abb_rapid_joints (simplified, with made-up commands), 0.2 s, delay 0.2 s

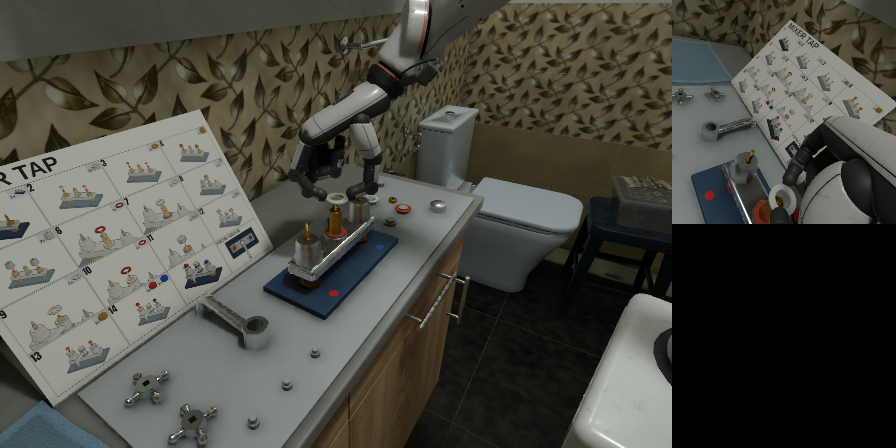R joints 5 13 109 32 55 -91, 603 97 147, -9 10 -99, 71 71 1, 17, tips 24 38 155, 25 90 157, 9 62 96, -14 59 85, -30 57 77. Torso joints 520. Base. Camera 192 515 453, 60 -61 -52, -72 -69 -2
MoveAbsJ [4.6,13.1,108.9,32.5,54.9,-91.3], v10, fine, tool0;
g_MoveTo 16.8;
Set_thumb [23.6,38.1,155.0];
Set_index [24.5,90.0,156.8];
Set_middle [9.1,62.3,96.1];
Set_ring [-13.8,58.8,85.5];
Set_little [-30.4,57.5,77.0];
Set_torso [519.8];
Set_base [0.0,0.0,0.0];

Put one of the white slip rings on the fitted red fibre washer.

MoveAbsJ [4.4,13.7,109.0,33.1,54.2,-91.6], v30, fine, tool0;
g_MoveTo 1.9;
Set_thumb [23.2,41.1,154.1];
Set_index [24.8,86.9,155.7];
Set_middle [9.1,62.3,96.2];
Set_ring [-13.9,58.9,85.7];
Set_little [-30.0,57.8,76.4];
Set_base [0.1,0.0,0.0];
